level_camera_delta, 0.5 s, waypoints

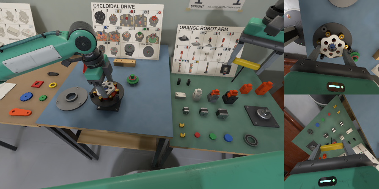R 324 245 325, -1 100 1, -83 -1 56, 71. L -142 379 353, 13 99 -1, 10 0 99, 75. Base. Camera 483, 0 77 64, 100 0 0

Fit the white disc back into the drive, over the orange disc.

R500500500500500500490 L500503500501500507490 B500500500
